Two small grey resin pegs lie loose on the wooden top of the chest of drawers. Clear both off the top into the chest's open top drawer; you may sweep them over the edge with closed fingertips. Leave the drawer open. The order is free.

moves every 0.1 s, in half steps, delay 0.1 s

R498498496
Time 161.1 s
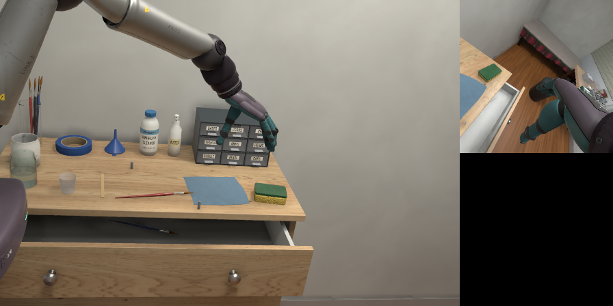C525 R522610506500600500599500516096t515488623i521606624m504606625r487607622l472604602e434525443

Rm500498500
Ri498500500m500481499r500489501l500498501
Ri496500500m500456485r500458494l502476507
R497498499i495500500m502444462r502436467l506446496
Ri496500500m502457456r503447447l507438468
Rm502480467r502475452l504460454
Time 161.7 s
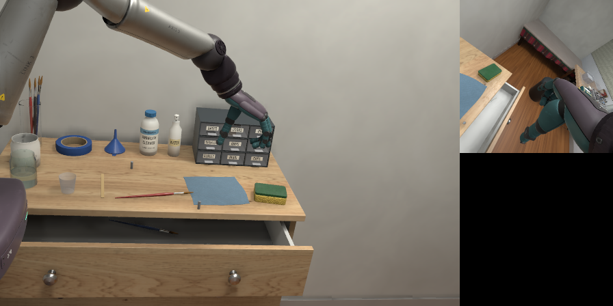C525 R522610506500600500599500516082t515488623i518606624m504563611r488565615l474579609e434525443

Rl502486464
Rm500498493r500500493
Rt500501501i500498501m500500495r500500497l501501493
R491502504t500512501i500483501
R477510518i500484501
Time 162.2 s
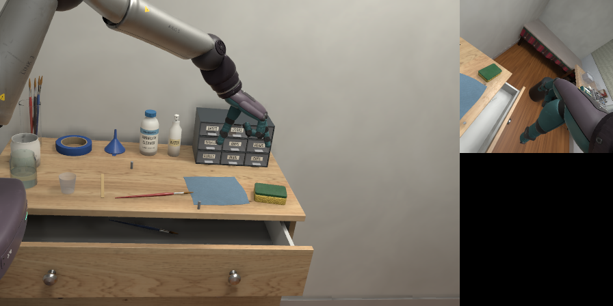C525 R522610506500600500599500516071t515488623i515604624m506543575r490540567l479539561e434525444

R457524537t500514501i500487500l500500499
R435536557500498500500i500489500
R419546572t500505498i500487500
R410552580500496500500t500509499i500487500
R406554586t500511500i500488500
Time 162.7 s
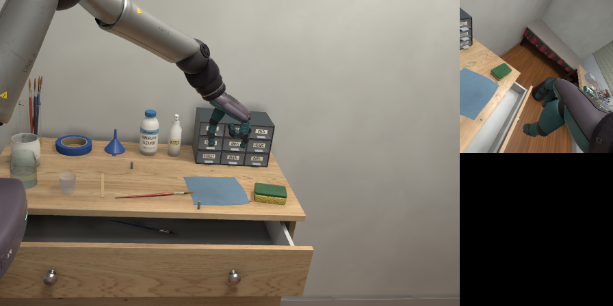C525 R512617516500600500599500516042t515505624i515579625m506544574r490540566l478539559e432526449

R406554586t500512500i500490500
R404554587500498500500t500511500i500495500
R403556585500498500500t500510500i500496500
R404556587t500509500i499498500
R404556587502496499500t501506499i501490498m500500499r500500499l501500499
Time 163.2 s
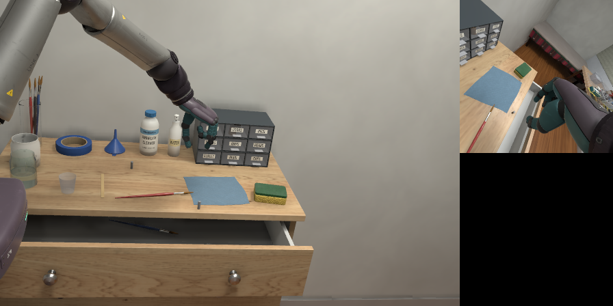C525 R494628535500600500598500518020t515521624i516569625m506543574r490540566l478539559e427530461

R404554587t500503500i500499500m500500501r500500501l501500500
R403554585t500508498i501491498m500500499r500500499
R404554587500498500500t501518495i502484494m500500497r500501498l500500498e474550567
R404556587500496500500t500503499i500497499m500501500r500501500l500499500e474554567
R404556587t499495502i498509502m500500502r500500501l500500501e474560567
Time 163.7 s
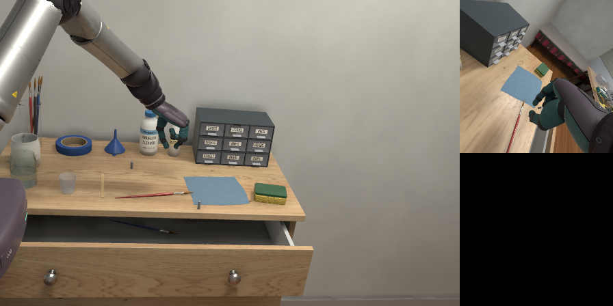C525 R475640554500600500598500520000t516536621i517554622m506543572r490540564l479539558e421538475

R404554587i498514504m500500502
R405554585502498499500m500500501
R407552584
R416548576500498500500
R425542565500498500500
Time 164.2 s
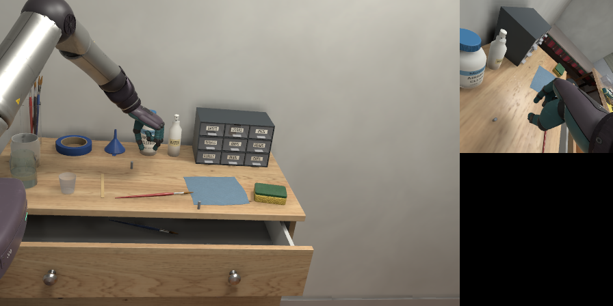C525 R456651572500600500598500521013t515527624i515566625m506544574r490540566l479539560e415551488

R443532550
R456522535
R474512521
R487506510
R494502502
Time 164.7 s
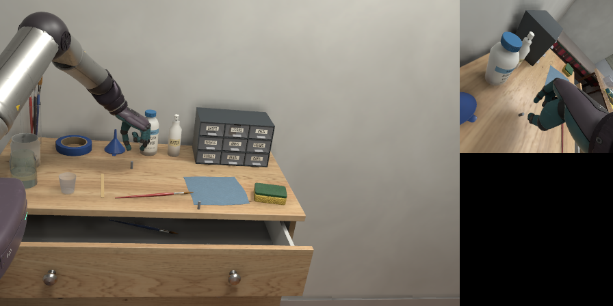C525 R447657582500600499598500522014t515527624i515567625m506544574r490540566l479539560e410561496

hold
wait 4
R498496496
hold
hold
hold
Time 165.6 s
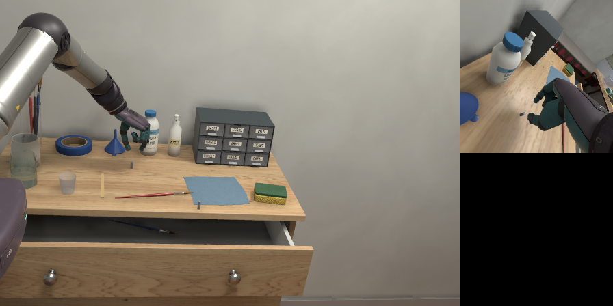C525 R446657582500600500598500522014t515527624i515567625m506544574r490540566l479539560e410562496

R493510494
R491522493
R488540492
R491550493
R493552494500498500500
R496546495
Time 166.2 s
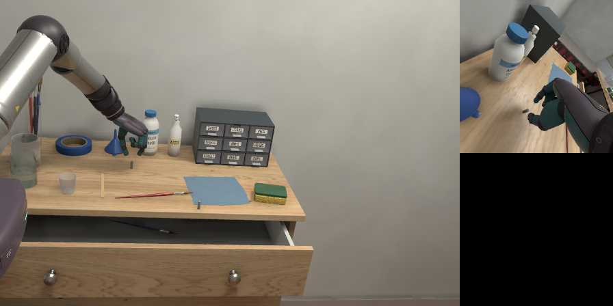C525 R445663581500600500598500522014t515527624i515567625m506544574r490540566l479539560e409564497

R498536496
R500526496
R499514498
R499506498
hold
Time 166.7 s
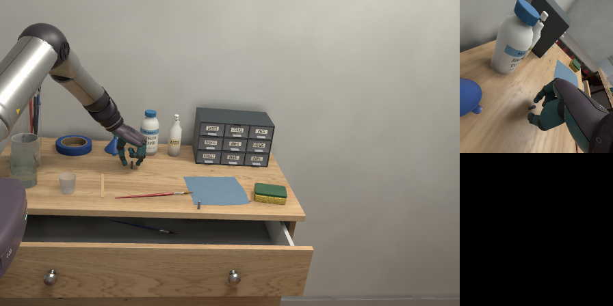C525 R444670581500600500597500523014t515527624i515567625m506544574r490540566l479539560e409568499

hold
Rt501506500i500496500
hold
Rt500506500
Rt500505500i500496500
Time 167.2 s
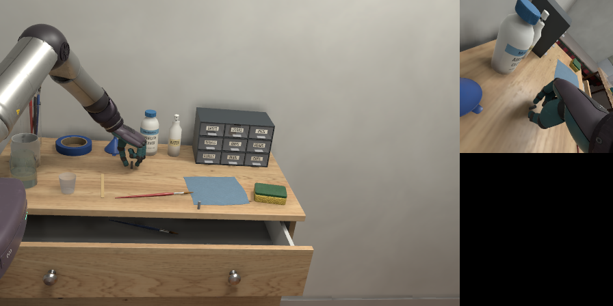C525 R444671581500600500597500523007t515531625i516563625m506544574r490540566l479539560e409568499

Rt500505500i500496500
Rt500505500i500496500
Rt500505500i501496500
Rt500505500i501496500
Ri501496500
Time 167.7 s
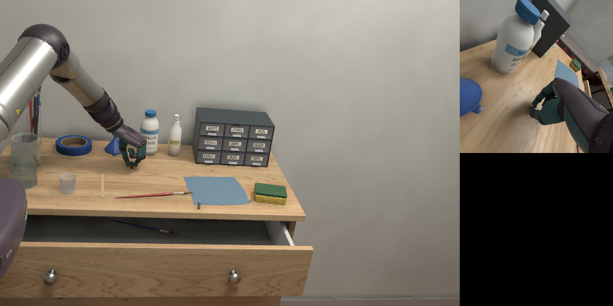C525 R444671581500600500597500523000t515538625i516559625m506544574r490540566l479539560e409568499

Rt500504499i500497499m500500499l500500499
Rt501507497i501493497m500500497r500500497l500500497
Rl501500497
R499496498t501509497i501491498m500500497r500500497
R499484498m500500497r500500497l501501497
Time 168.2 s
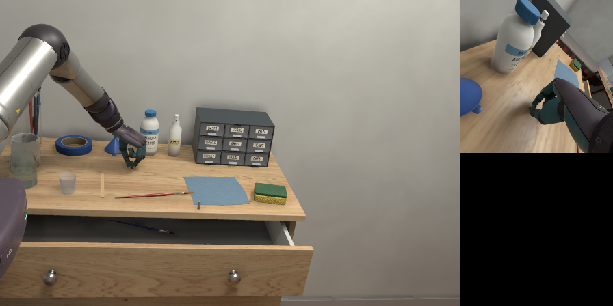C525 R444671581500600500597500523000t515539624i516557625m506544572r490540563l479539557e409568499

R499468498m500500497
R499448498m500500497r500500497
R498434496m500500497r500501497l500500498
R498434496
R498446496m500500497l500501498
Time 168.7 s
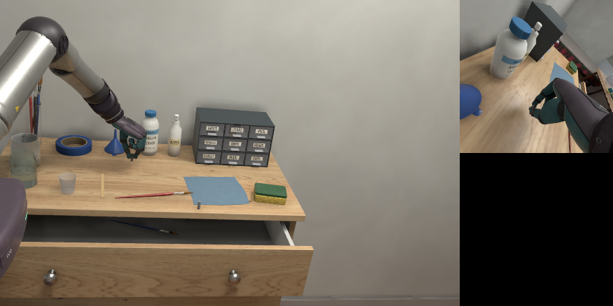C525 R444663581500600500597500523000t515539625i516557626m506544567r490541559l479540554e409564497

R499464498e508486492
Rr500501499
hold
hold
hold
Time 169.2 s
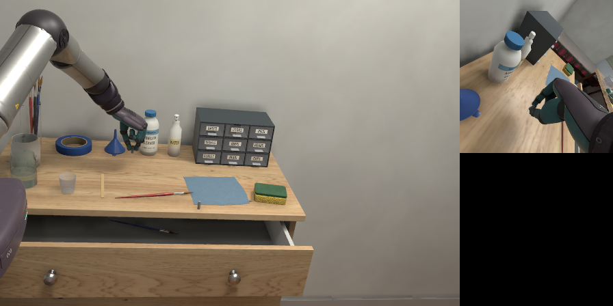C525 R444657581500600500597500523000t515539625i516557626m506544565r490542558l479541552e409560495

R506498478502502499500
R516498455504502500500
R529498419507504501500
R540498393507504501500
R547498372510504502500
R549498363510504502500
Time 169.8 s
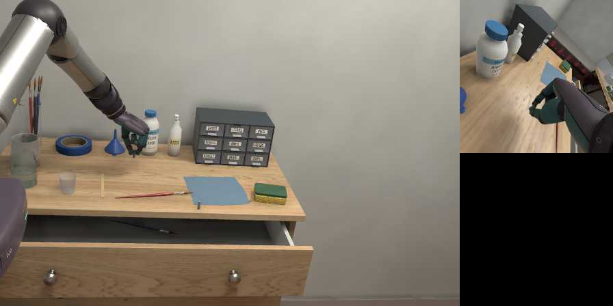C525 R448657571500600503598500521000t515539625i516557626m506544565r490542558l479541552e410552490

R552498358510506502500e501432439
R551498356510506502500
R552500358510506502500
R550500358510506502500
R550504358510504502500
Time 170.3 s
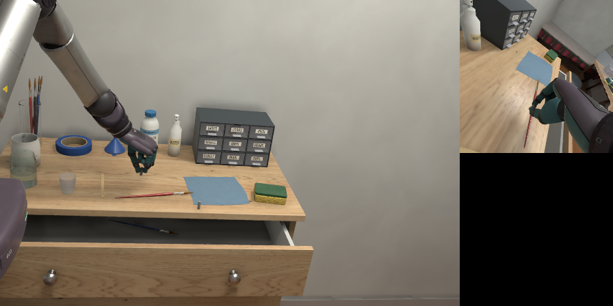C525 R458657543499599510598499518000t515539625i516557626m506544565r490542558l479541552e408538478

R548510365509504501500
R538520393505504502500e436514522
R524532421502504504500e492512516
R515534448501504502500e560500495
R514534462503502501500e595494483
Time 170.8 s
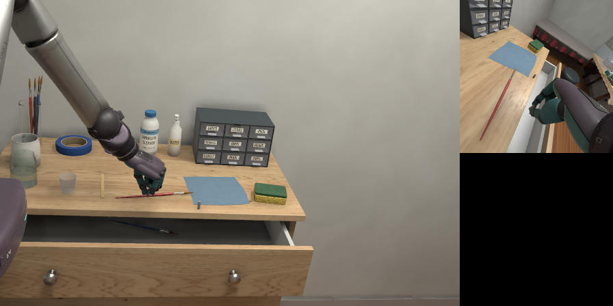C525 R466660519498599516599500515000t515539625i516557626m506544565r490542558l479541552e399536477

R514534471e596500482
R510562483e617526495
R504598494502500499500e652560507
R501626508e671594516
R497636519e660618521
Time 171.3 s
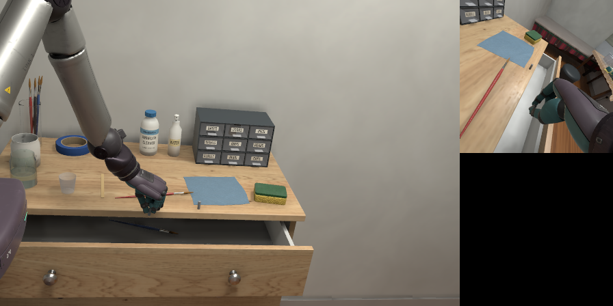C525 R469671513498599516599500514000t515539625i516557626m506544565r490542558l479541552e421538475

R494632522e631626524
R493624520e601626523
R494606518e572612522
R495590513e551596518
R496568510e537574511
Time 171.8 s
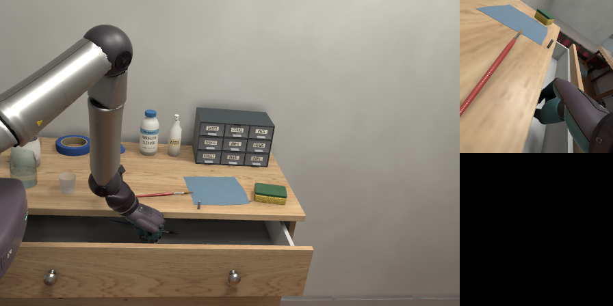C525 R468698517498599516599500514000t515539625i516557626m506544565r490542558l479541552e448562479

R496550506e529558503
R499530503
hold
hold
hold
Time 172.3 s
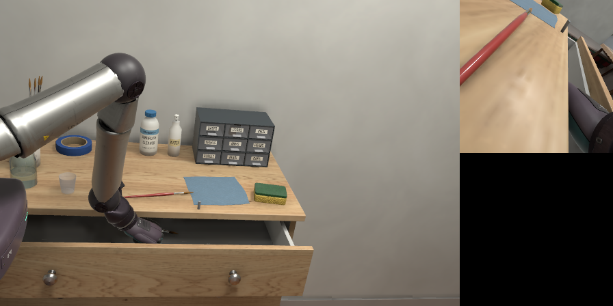C525 R468708519498599517599500514000t515539625i516557626m506544565r490542558l479541552e453574480

hold
Rt500505499i501494498e507502495
R499492498t500501500i500499500e514502488
R500476496t500498500i500502500e522492476
R499454492t500497500i499504500e529474460
R502422484t500492499i499508499m500500501r500500501l500500501e541450431
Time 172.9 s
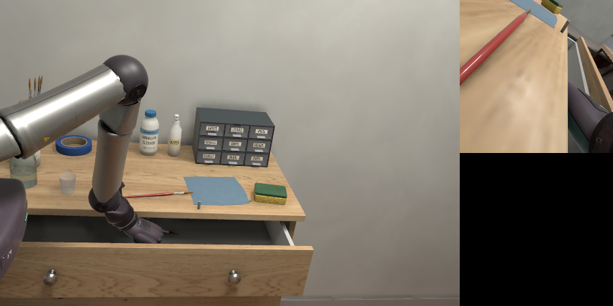C525 R468707519498599517599500514000t515538625i516558626m506544565r490542558l479541552e455573478

R502392478t500488499i499511499m500500502r500499504l500500503e533426417
R503370475t500491500i499507500m500497504
R502360473t500495500i500503500m500497505l500500503
R502356473m500498504r500500502l501498503
R505356476r500500502l501498503
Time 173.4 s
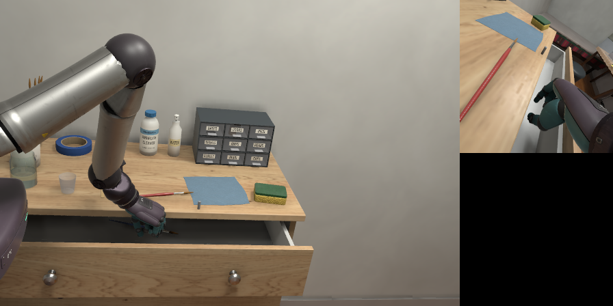C525 R469686515498599517599500514014t515526625i515568626m506542569r490541562l478541555e459557463

R520360485m500501502l500499503
R538372502500498500500r500500502l500500502
R566400529m500501502r500500502e454440461
R589430552500496500500
R603462570m500501502r500500502
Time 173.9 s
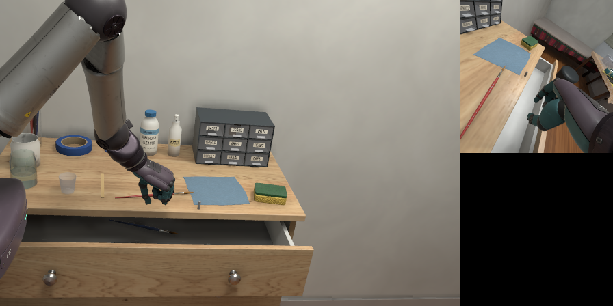C525 R474659514498599517599500515014t515526624i515568625m506542572r490541564l479539559e447536449

R607484577500496500500
R598496570
R585500560502498499500m500501501
R563500543502498499500
R543498530
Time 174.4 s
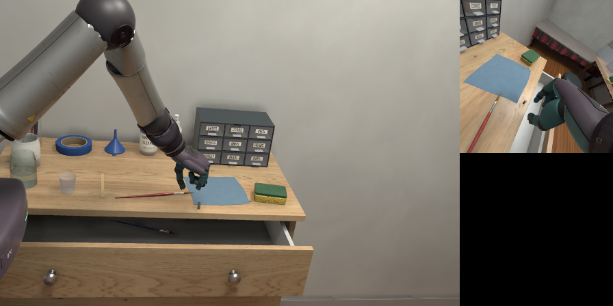C525 R495655528497599517599500517014t515526624i515568625m507543574r490541566l479539559e452542452

R524498516
hold
R503498501
hold
hold
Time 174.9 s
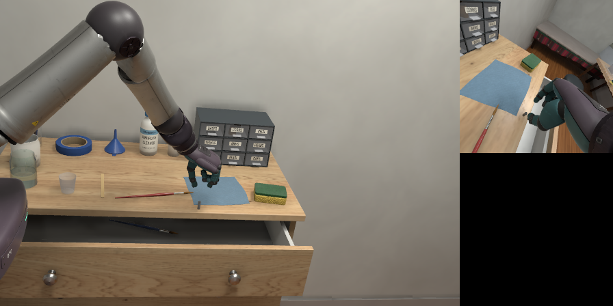C525 R501655532497598517598500517014t515526624i515568625m507544574r490541566l479539559e455545454

R498512501
R498528501
R498550501
R497560499
R497560499e516538524
R497552499e517536519
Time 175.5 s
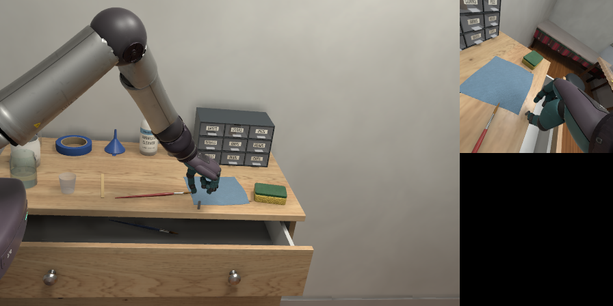C525 R501661533497598517598500517014t515526624i515568625m507544574r490541566l479539559e456549457

R499538498
R499528498
R499516498
hold
hold
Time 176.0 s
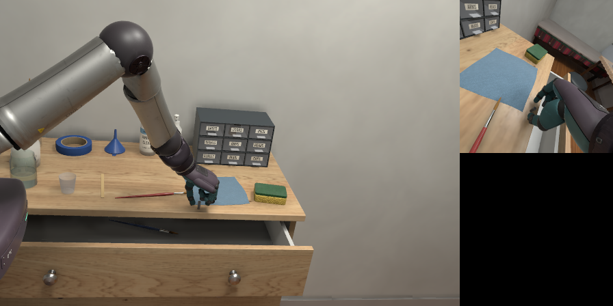C525 R501670533497598517598500517014t515526624i515568625m507544574r490541566l479539559e459554460

hold
R496498495t500505500i500495500
R494498492
Rt500505500i500495500
Rt500504500i500495500
Rt500504500i501495500
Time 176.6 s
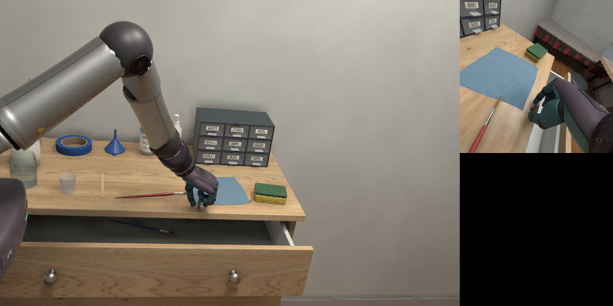C525 R500671532497598517598500517008t515531624i515563626m507544574r490541566l479539559e459554460

Rt500504500i501495500
Rt500504500i501494500
Rt500504500i500495500
Rt500504500i501494500
Rt500502499i500497499
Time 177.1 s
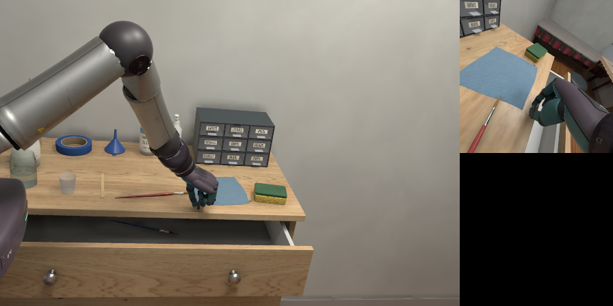C525 R500671532497598517598500517000t515535624i516557626m507544574r490541566l479539559e458554460

Rt500507498i501493497m500500498r500500498l500500498
Rt501507497i501493496m500500497r500500497
Rt501510497i502492497m500500497l501500497
R499496498i501492498m500500497r500500497
R499484498t501508498m500500497r500500497l501501498
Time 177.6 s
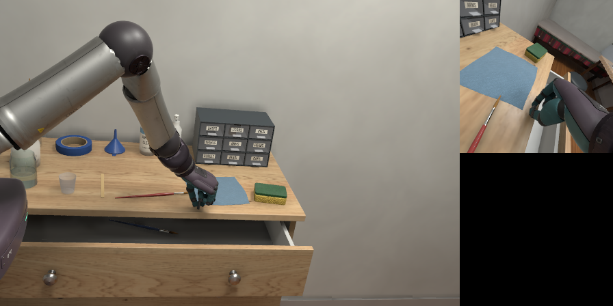C525 R500671532497598517598500517000t515537624i516555625m507544572r490541564l479539557e458554460

R499468498m500500497l500500498
R497446499m500500497r499500497l500500498
R497434497
R497434497m500500497r500501497l500501498
R498446496
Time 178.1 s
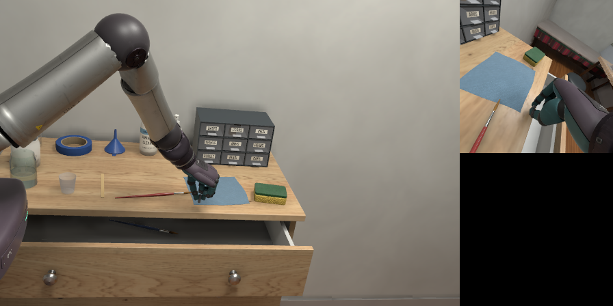C525 R500664532497598517598500517000t515537624i516555626m507544567r490540560l479540554e457549457

R499466498
R499480498
Rm500501499r499501499l500501499
hold
hold
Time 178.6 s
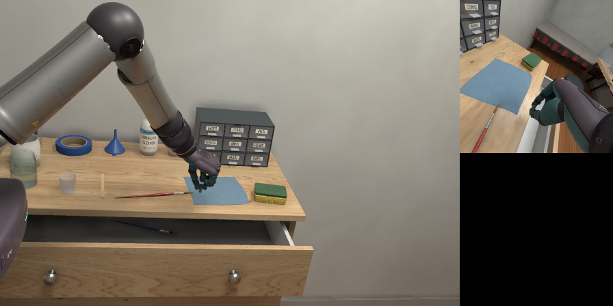C525 R500657532497598517598500517000t515537624i516555626m507544565r490542558l479541553e455546454

R501500480
R501504461500502500500
R504518436500504500500
R505536422500504500500e509496481
R504568431500504500500e522520495
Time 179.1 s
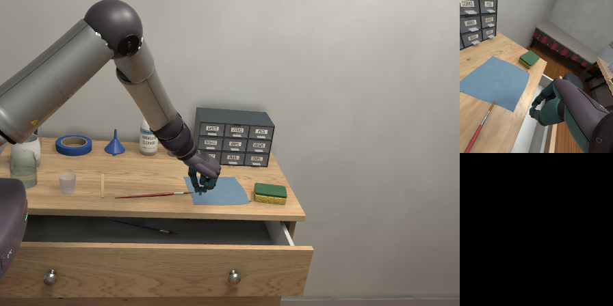C525 R501658527497598517599500516000t515537624i516555626m507545565r490542557l478542552e454544453

R502594452500504500500e536548513
R498616479
R496624500
R495628513
R494626518
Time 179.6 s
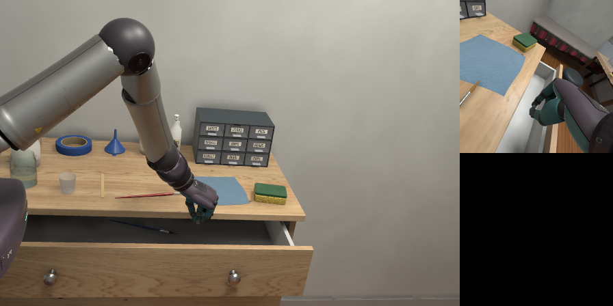C525 R501677519497599517599500514000t515537624i516555626m507545565r490542557l478542552e461553455

R494616518
R495602515
R496586512
R496570510
R497554508
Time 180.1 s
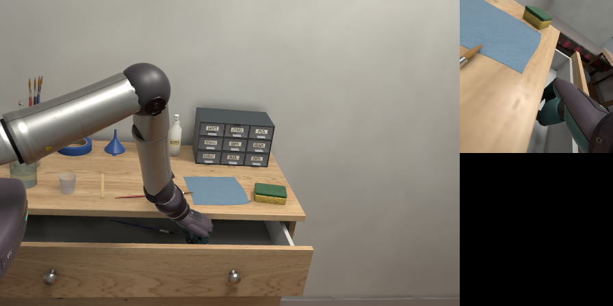C525 R500700523497599517599500514000t515537624i516555626m507545565r490542557l478542552e468573462

R498538505
R499522503
R498510501
hold
hold
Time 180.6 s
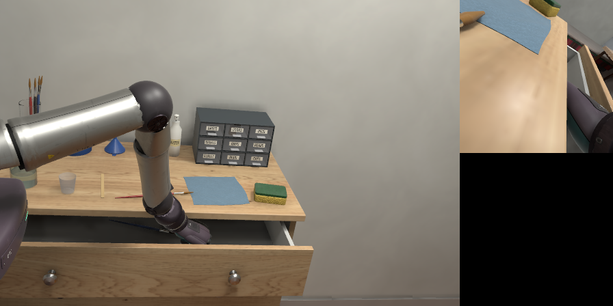C525 R500708524498599517599500514000t515537624i516555626m507545565r490542557l478542552e469581464

hold
R499496498t501506499i501493498
R499492498t500502499i500498499
R500478494t500499500i500501500
R501458491t500497500i500503500
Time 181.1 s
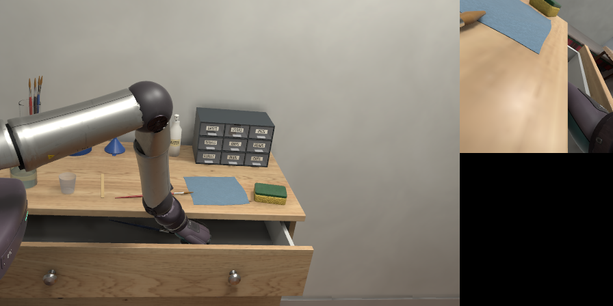C525 R500708524498598517599500514000t515536625i516556626m507545565r490542557l478542552e469581464

R500428485t500495500i499505500
R501400480t500483500i499518499m500500502r500499504l500499502e481410475
R501378476t500474500i499527499m500499507l501497503e473392466
R503368475t500474500i499528499l500499503e462384461
R504364472i500518500m500500506r500500502e456384456
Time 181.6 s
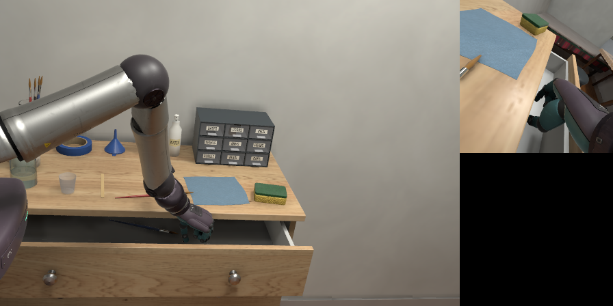C525 R501691521498598517599500514029t515517625i515577626m507544569r490541561l479540554e467568460

R502362473m500500504r500500502l500500502
R503362466r500500502
R505368459r500500502
R509380442r500500502l500500502
R510396429r500500502
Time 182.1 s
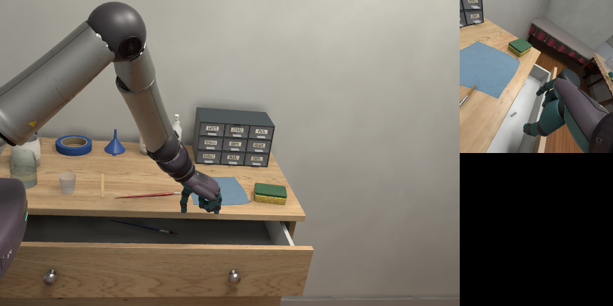C525 R502663515498598517599500514048t515504625i515590626m507544574r490541563l478540557e456545450

R511420422
R510440424l501500501
R507460439r500499501
R505474455
R502486473l500500501
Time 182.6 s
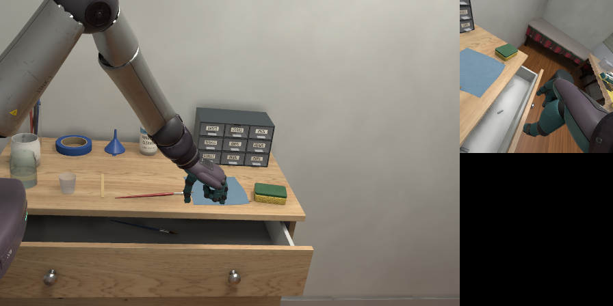C525 R503649501498598517599500514048t515504625i515590626m507544574r490541566l479540559e447532438

hold
R500496494
hold
hold
hold
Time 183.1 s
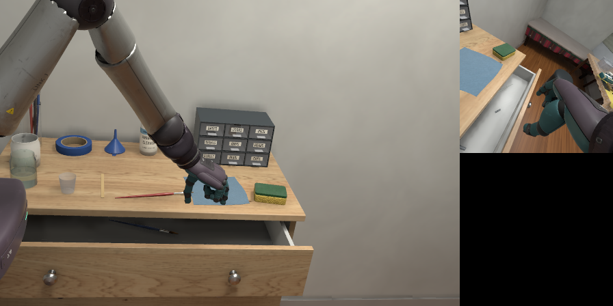C525 R504648498497598517599500514048t515504625i515590626m507544574r490540566l478540560e445530436

hold
hold
hold
hold
hold
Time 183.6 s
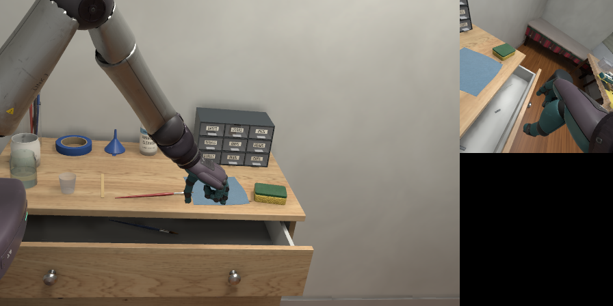C525 R504648498498598517599500514048t515504625i515590626m507544574r490540566l478540560e445530436

hold
